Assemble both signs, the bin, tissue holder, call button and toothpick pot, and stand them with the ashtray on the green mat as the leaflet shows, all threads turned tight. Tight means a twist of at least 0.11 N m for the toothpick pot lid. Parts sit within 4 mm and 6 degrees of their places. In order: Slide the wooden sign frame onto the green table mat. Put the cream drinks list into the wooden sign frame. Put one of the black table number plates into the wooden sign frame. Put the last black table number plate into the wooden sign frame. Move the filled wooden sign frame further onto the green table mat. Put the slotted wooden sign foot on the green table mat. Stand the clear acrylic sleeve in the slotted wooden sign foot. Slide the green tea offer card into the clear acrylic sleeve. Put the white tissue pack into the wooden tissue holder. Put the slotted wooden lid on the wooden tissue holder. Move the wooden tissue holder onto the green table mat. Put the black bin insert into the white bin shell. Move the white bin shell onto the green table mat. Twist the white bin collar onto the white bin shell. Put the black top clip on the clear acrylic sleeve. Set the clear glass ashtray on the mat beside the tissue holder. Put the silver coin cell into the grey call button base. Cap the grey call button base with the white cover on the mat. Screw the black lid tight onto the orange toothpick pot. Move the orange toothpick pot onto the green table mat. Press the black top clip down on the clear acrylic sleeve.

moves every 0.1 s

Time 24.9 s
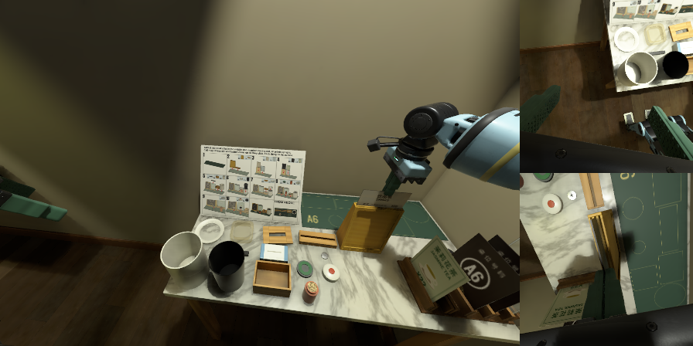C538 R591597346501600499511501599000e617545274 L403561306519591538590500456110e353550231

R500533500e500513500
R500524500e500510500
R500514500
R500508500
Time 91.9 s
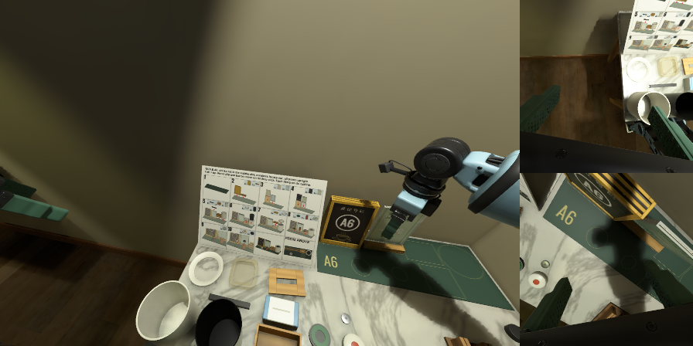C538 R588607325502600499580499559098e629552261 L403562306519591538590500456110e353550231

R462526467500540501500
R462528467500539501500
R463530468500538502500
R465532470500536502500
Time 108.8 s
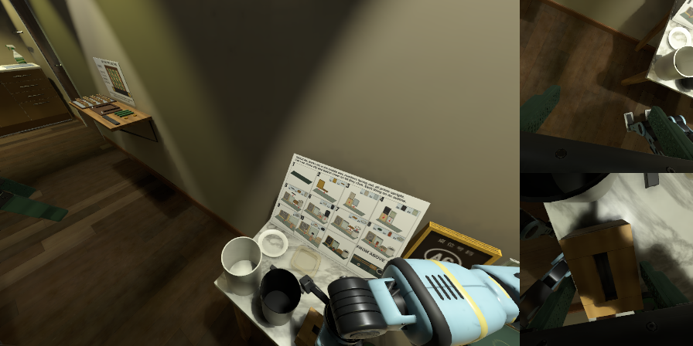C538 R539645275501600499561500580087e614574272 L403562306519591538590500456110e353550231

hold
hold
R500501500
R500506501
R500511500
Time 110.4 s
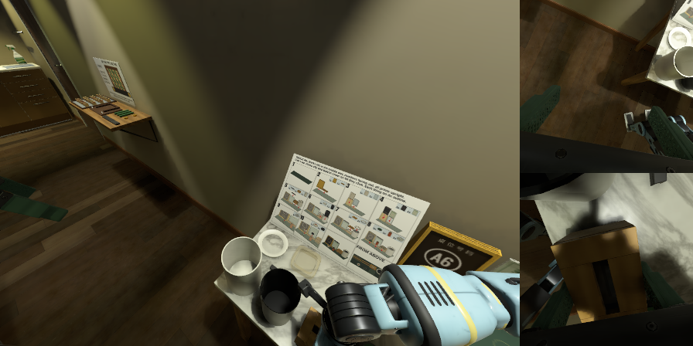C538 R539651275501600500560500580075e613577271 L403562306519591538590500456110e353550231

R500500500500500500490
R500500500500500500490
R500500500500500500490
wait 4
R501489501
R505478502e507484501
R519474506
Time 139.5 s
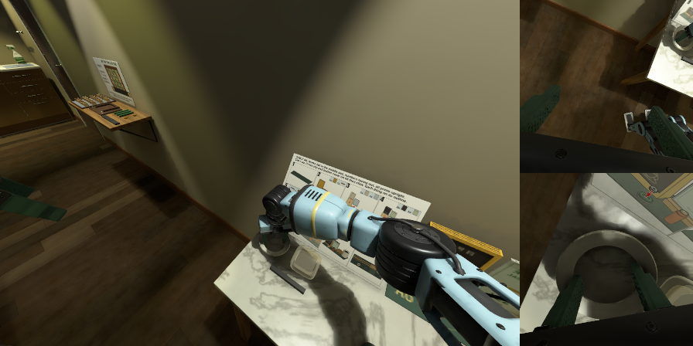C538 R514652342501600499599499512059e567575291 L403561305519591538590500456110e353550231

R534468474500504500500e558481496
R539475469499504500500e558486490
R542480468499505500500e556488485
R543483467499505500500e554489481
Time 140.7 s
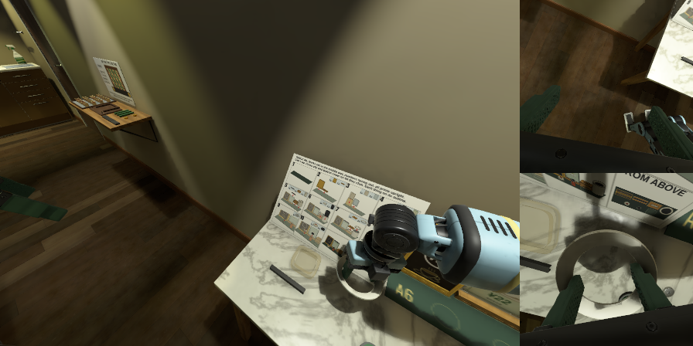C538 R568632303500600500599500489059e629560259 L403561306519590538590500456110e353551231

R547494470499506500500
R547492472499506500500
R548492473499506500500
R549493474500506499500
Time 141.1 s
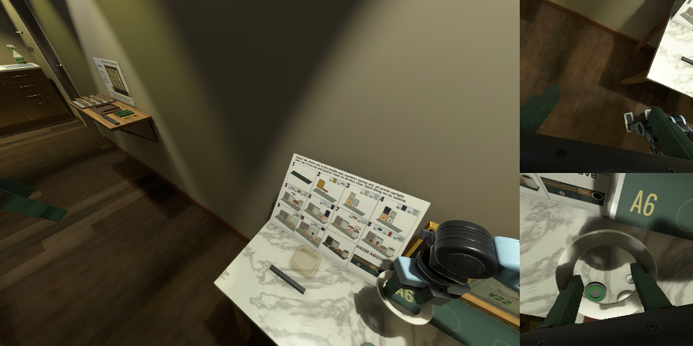C538 R588628290500600499598500480059e641556237 L403561306519591538590500456110e353550231

R550493475500506499500
R550492477499506500500
R550492479499506500500
R551493480500506500500
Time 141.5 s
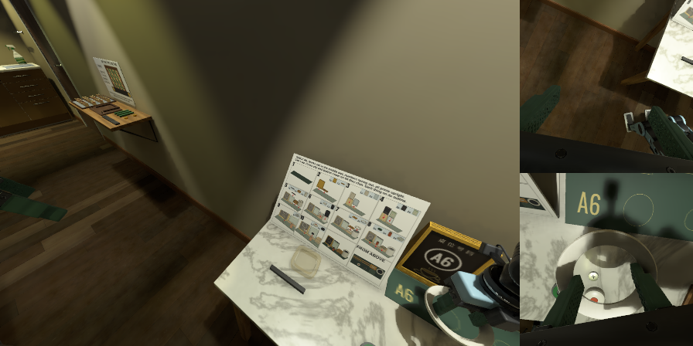C538 R610625280500600499596500472059e645551215 L403561306519591538590500456110e353550231

R552492481500506500500
R552492482500506500500
R553493484500506499500
R553493486500506499500e497499477
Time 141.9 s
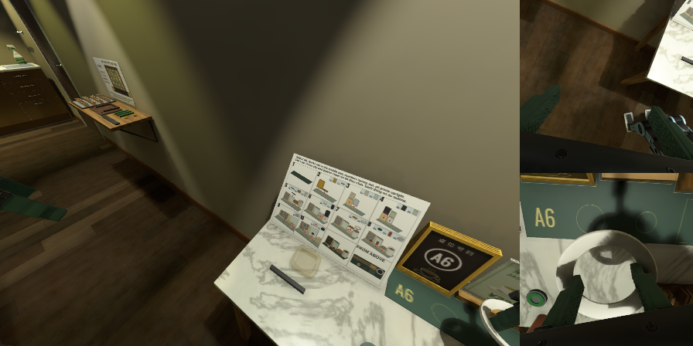C538 R632622273500600499593500463059e644547200 L403561306519591538590500456110e353550231

R553492487499506500500
R554492489500506500500
R555493489500506500500
R554493490500506500500
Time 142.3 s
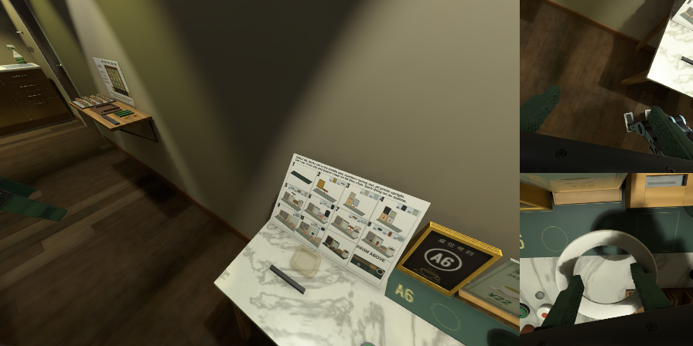C538 R655619268499600499589501455059e643546194 L403561306519591538590500456110e353550231

R554493491500506499500
R554494491500505499500
R554494491499505499500
R555495491499505499500
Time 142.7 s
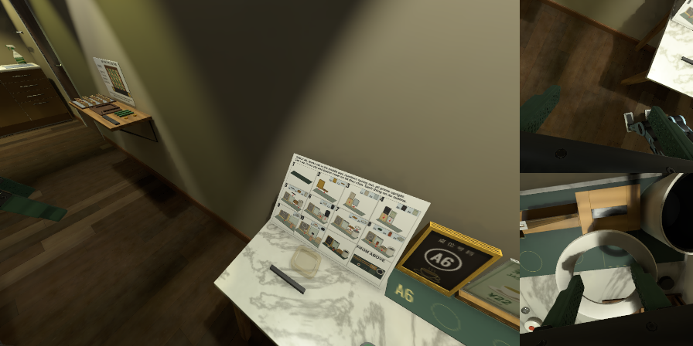C538 R679616264499600498585500448059e644546198 L403561306519591538590500456110e353550231

R555497492500505500500
R553499492500504500500
R544501494500503499500
R535504495500503499500
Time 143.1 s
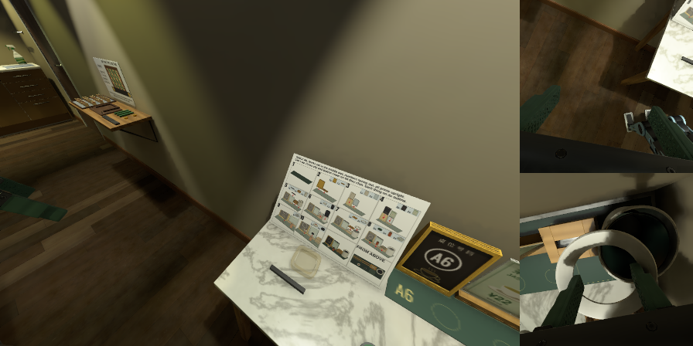C538 R698615261498600499582501443059e645549210 L403561306519591538590500456110e353550231

R531505496500503499500
R526509496
R519515498499501499500
R511515499499501499500
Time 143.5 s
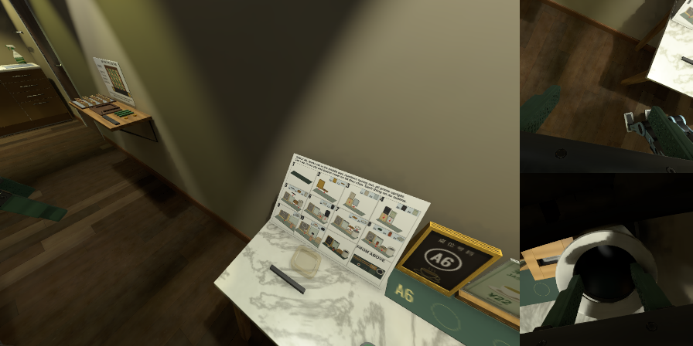C538 R711619258498600499580501440059e644553226 L403561306519591538590500456110e353550231

hold
hold
hold
hold
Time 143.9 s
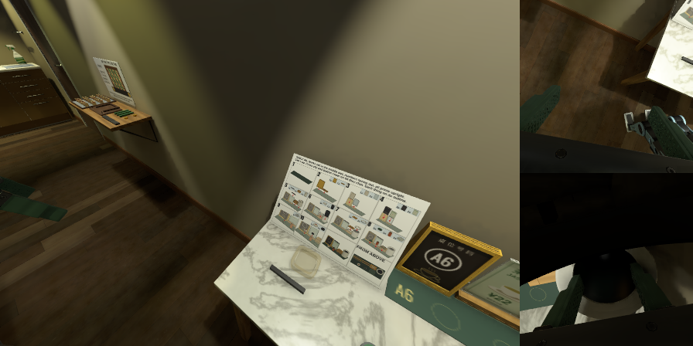C538 R712621258499600498580500440059e643555229 L403561306519591538590500456110e353550231

R498502498
R495504495
R496504495
R498504497
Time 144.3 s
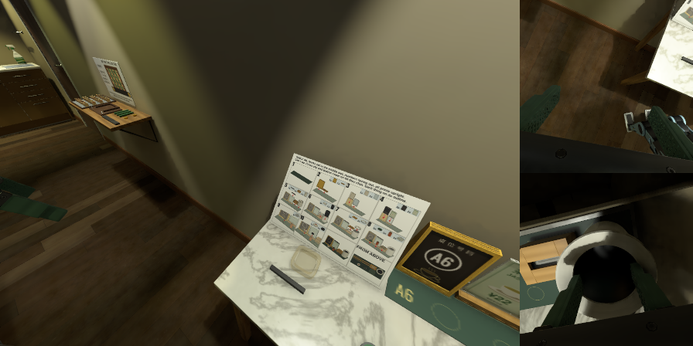C538 R711622257499600498580500440059e644554223 L403561306519591538590500456110e353550231

R499505500
R499506501
R500505501
R500506500
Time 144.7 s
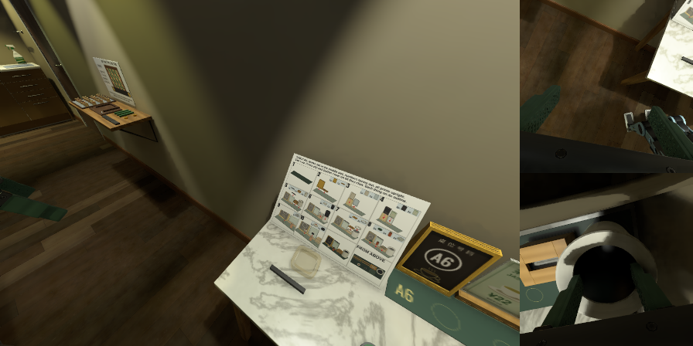C538 R711623257499600499580500440059e644554223 L403561306519591538590500456110e353550231

hold
hold
R500505499
hold
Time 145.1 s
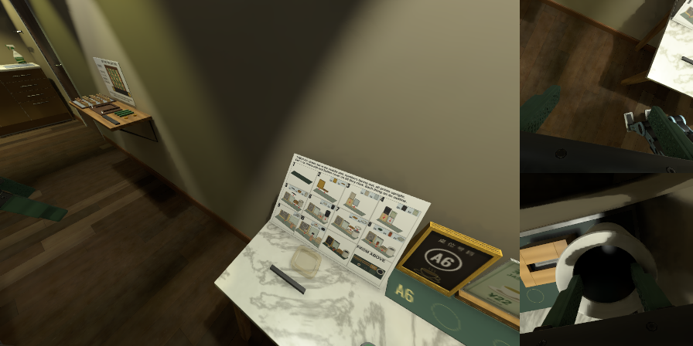C538 R711624257499600500580501440059e644554223 L403561306519591538590500456110e353550231

hold
R500499499497500501500
R500494498496500502500
R499494500
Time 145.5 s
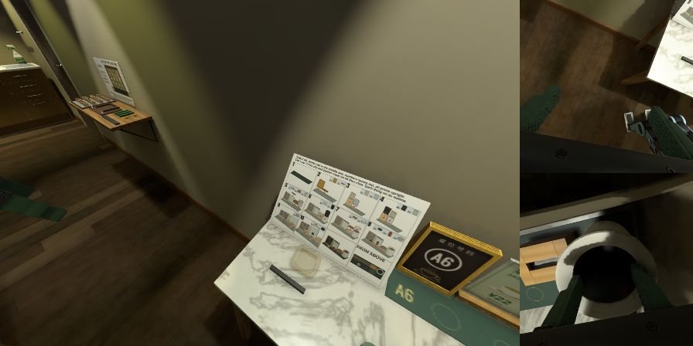C538 R711623257498600498580500440059e644555225 L403561305519591538590500456110e353550231

R499496500498500500500
R504497503
R506496506
R502497507e492507535
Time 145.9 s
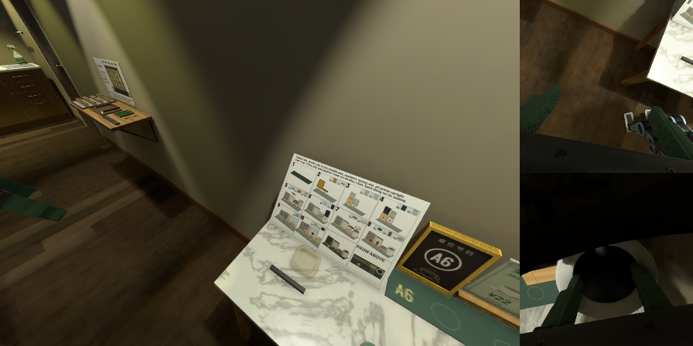C538 R712621258498600496580500440059e642556232 L403561306519591538590500456110e353550231

hold
hold
hold
hold
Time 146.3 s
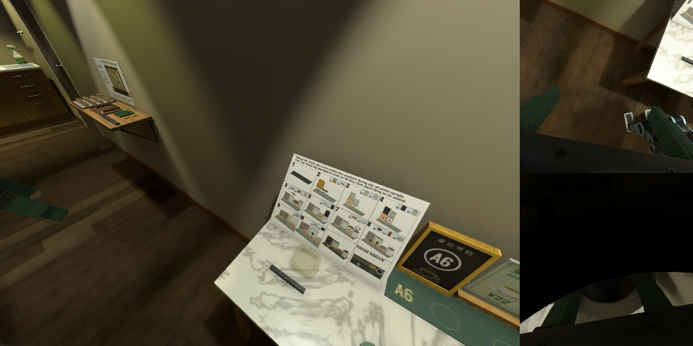C538 R712621259498600496580500440059e641557237 L403562306519591538590500456110e353551231

hold
R498503497e507499476
R494504494e511496457
R494502494e508496467
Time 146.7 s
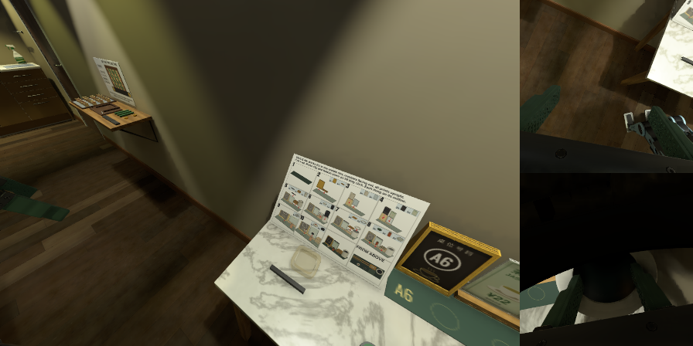C538 R711622258498600496580499440059e643557228 L403562306519591538590500456110e353551231

R496504498e503500488
R499504500
R499505501
R500505500
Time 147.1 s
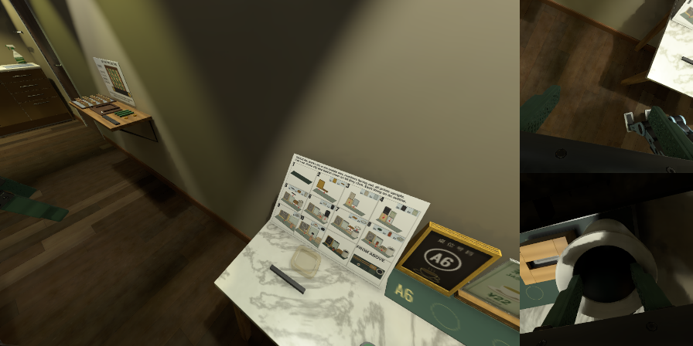C539 R710624257498600496580499440059e644556224 L403562306519591538590500456110e353551231

R500506499
R500506499499500501500
hold
hold
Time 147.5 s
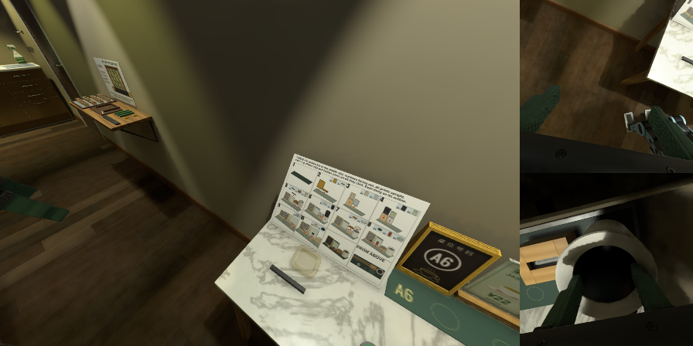C538 R711624258498600497580500440059e644557225 L403562306519591538590500456110e353551231

hold
R499500499
R499495499498500501500
R500494499
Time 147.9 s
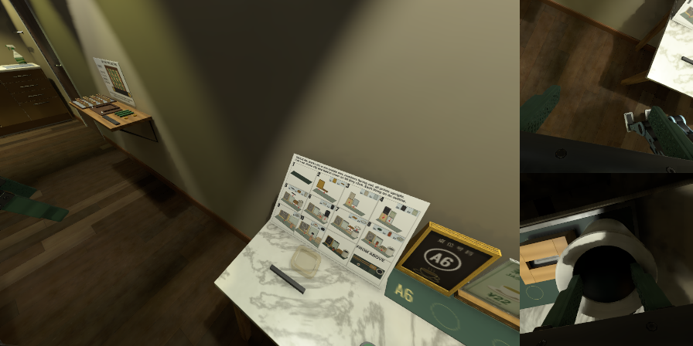C538 R710624257498600496580500440059e644556225 L403562306519591538590500456110e353551231

R500496501
R504497505
R505496507e491504544
R502497506e491501534
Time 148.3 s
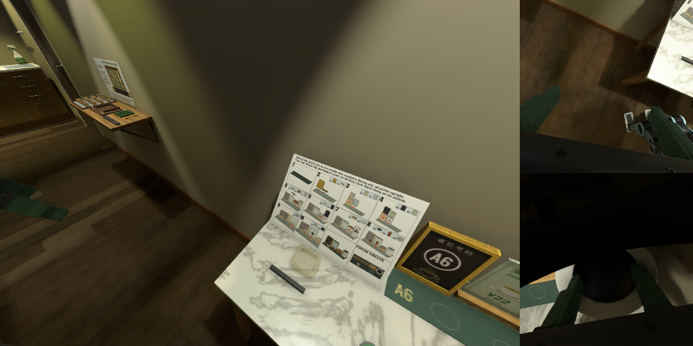C538 R712621259497600496580500440059e641557235 L403562306519591538590500456110e353551231

hold
R500500498499500500500
R500500499
hold
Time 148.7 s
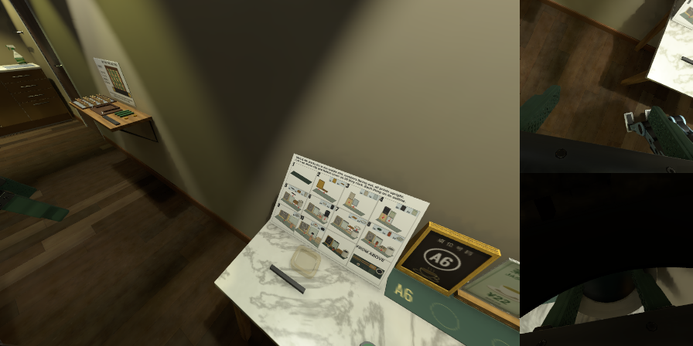C538 R712621259497600495580500440059e640557238 L403562306519591538590500456110e353551231

R500503498e504502483
R497504494e509501461
R495503492e507500462
R496501495
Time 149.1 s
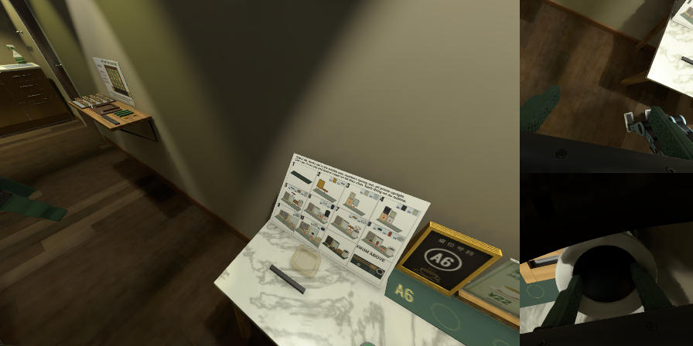C538 R710622257497600495580499440059e643557227 L403561306519591538590500456110e353551231

R498504499
R499506501
R500505501
R500505499
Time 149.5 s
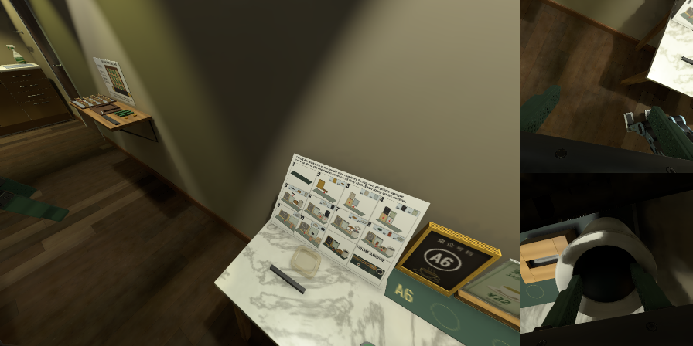C538 R710624257497600496580500440059e643558226 L403562306519591538590500456110e353551231

R500506499
hold
hold
hold
hold
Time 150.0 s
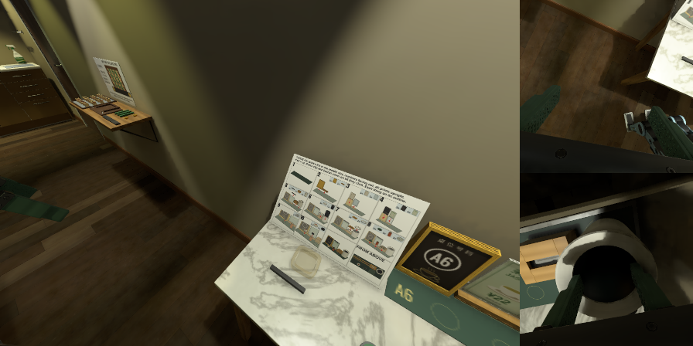C538 R711624257497600497580500440059e644558226 L403562306519591538590500456110e353551231

R500499500
R501495500
R500494501
R500496501
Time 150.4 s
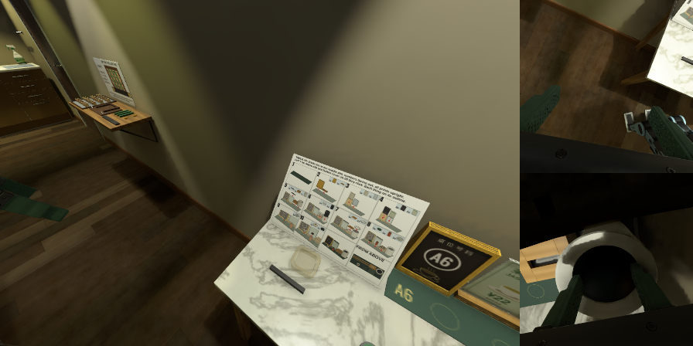C538 R710622258497600495580500440059e643558227 L403562306519591538590500456110e353551231

R505497503500500499500
R505496506500500500500e490498540
R501497506e492497533
hold
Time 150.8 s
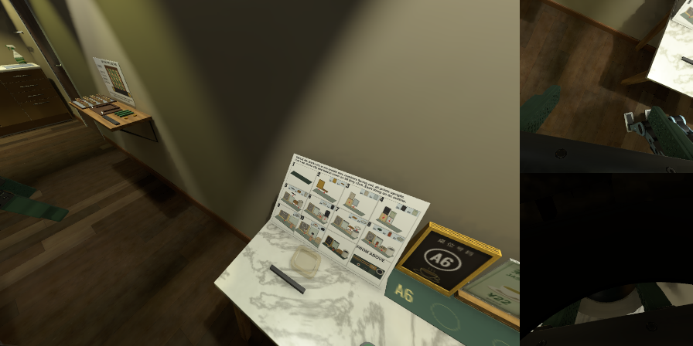C539 R711621259497600496580500440059e640557238 L403562306519591538590500456110e353550231

hold
hold
hold
hold
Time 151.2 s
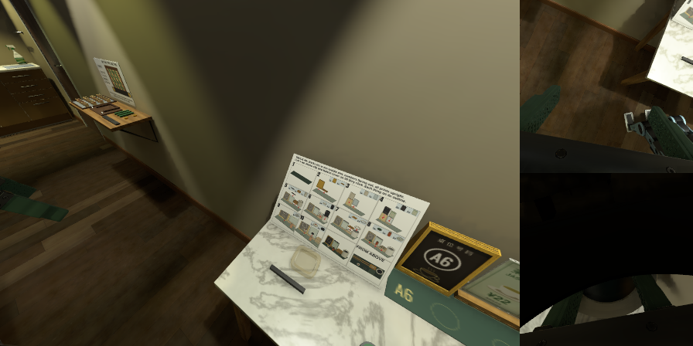C538 R712621259497600495580500440059e640557238 L403562306519591538590500456110e353551231

hold
hold
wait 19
R500502497e504503482
R498503493
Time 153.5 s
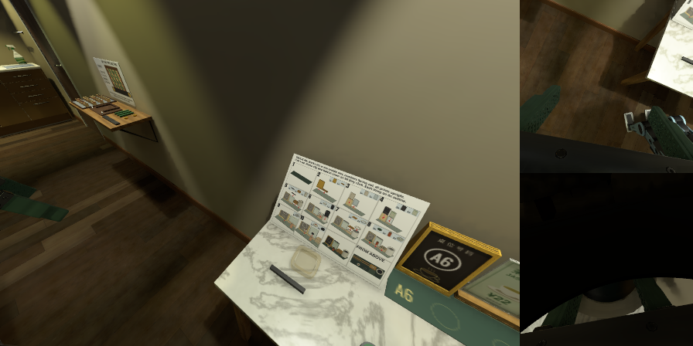C538 R711622259497600495580500440059e641558235 L403562306519591538590500456110e353551231

R497502492
R497502495
R498502498
hold
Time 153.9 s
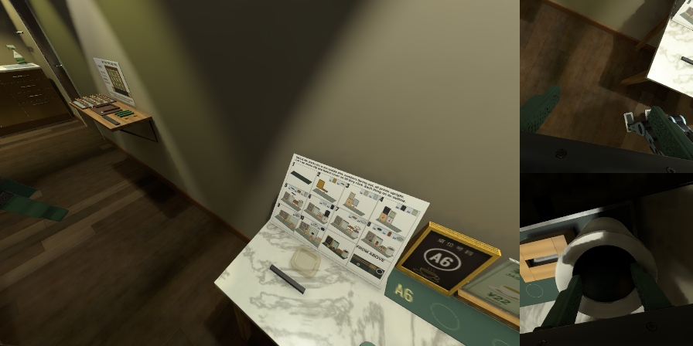C538 R711623257497600495580500440059e643558226 L403562306519591538590500456110e353551231

hold
hold
hold
R499500501
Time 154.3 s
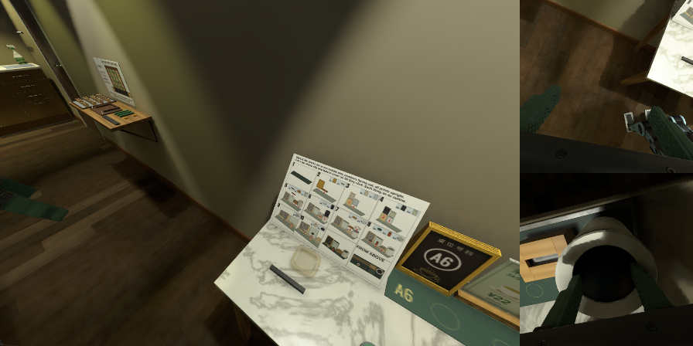C538 R710623257497600495580500440059e643558226 L403562306519591538590500456110e353551231

R498501501
R499502500
R500502499
R500503500
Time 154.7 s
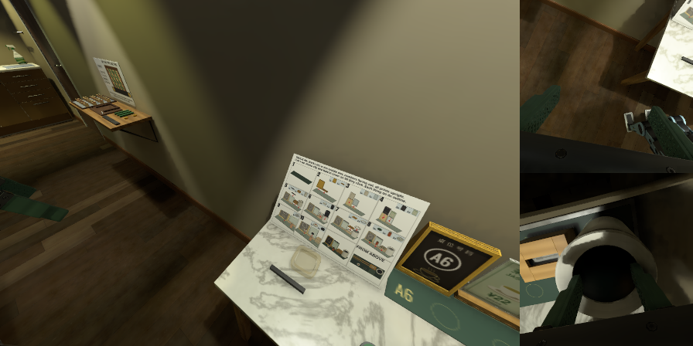C538 R710623257497600495580500440059e643558225 L403562306519591538590500456110e353551231

R500503500
R500503500
R500503500
R500503500
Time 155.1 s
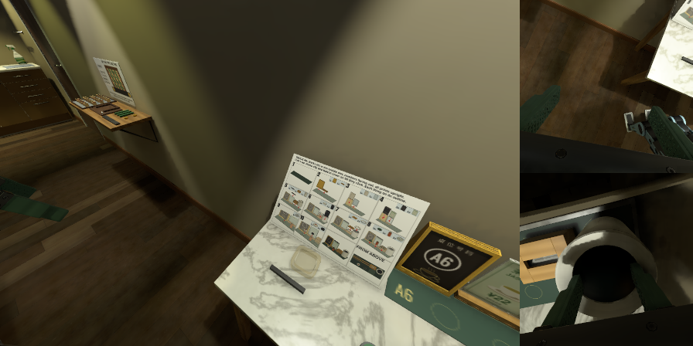C538 R710625257497600495580500440059e643559225 L403562306519591538590500456110e353551231

hold
R500500500
hold
R500500500500500500490
R500500500500500500490
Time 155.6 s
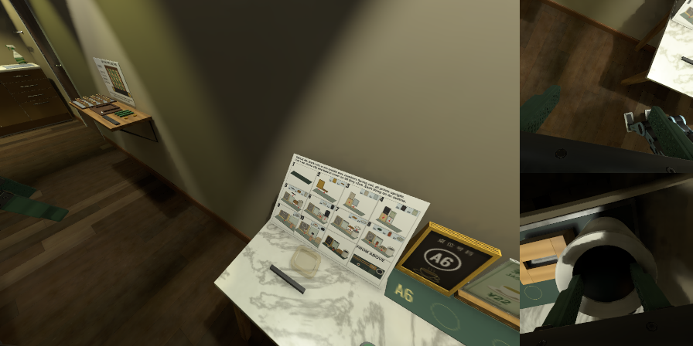C538 R710625257497600496580500440051e643559225 L403562306519591538590500456110e353551231

R500500500500500500490
R500500500500500500497
hold
R499492500
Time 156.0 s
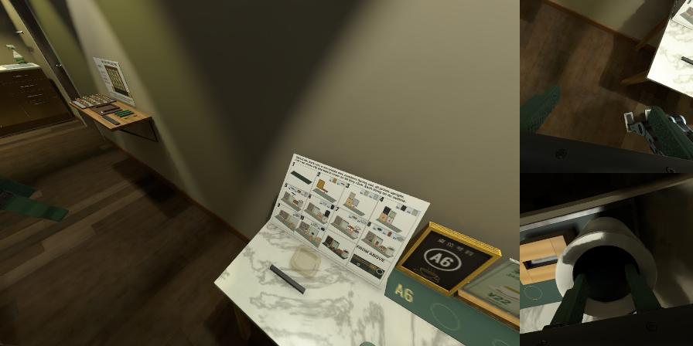C538 R710625257497600495580500440046e643559225 L403562306519591538590500456110e353551231

R498482499500500500460
R493478497500500500460
R485481496500500500468
R478486494
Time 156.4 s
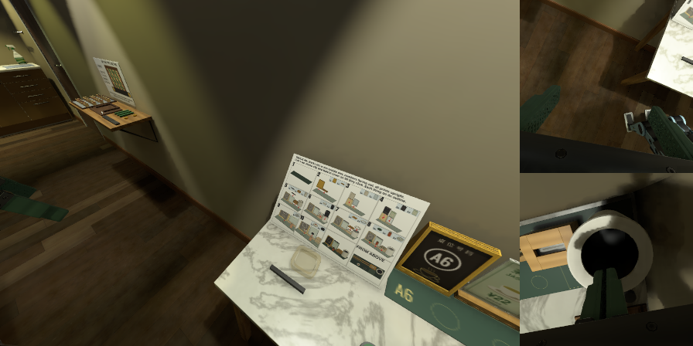C538 R706616255498600495580499440000e645553216 L403562306519591538590500456110e353551231

R473494493500502499500
R468501492501503498500
R466506491502505496500
R466510491503510493500
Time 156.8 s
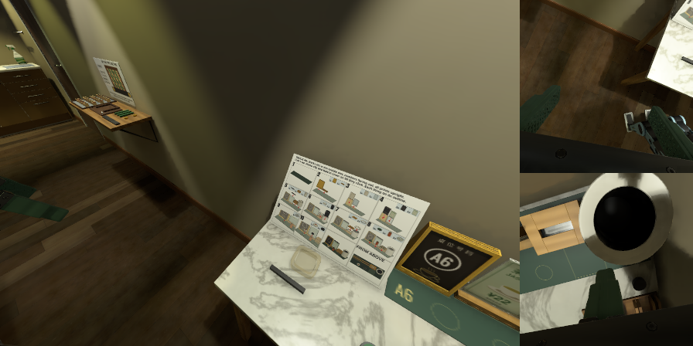C538 R693617252503600496576495435000e644539200 L403562306519591538590500456110e353551231

R466515491505514490500
R472522492507516487500
R480530494508517486500
R490535498509517487500e500500500
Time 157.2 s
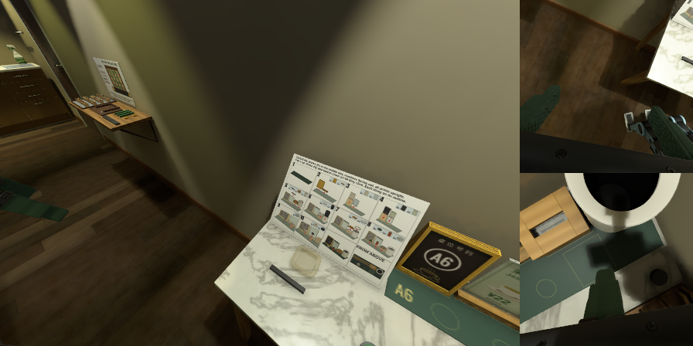C538 R682628249523597503557489418000e640528192 L403562306519591538590500456110e353551231

R502538501510517487500e504514503
R510539504511517487500
R516541506512517487500
R521540506512516487500
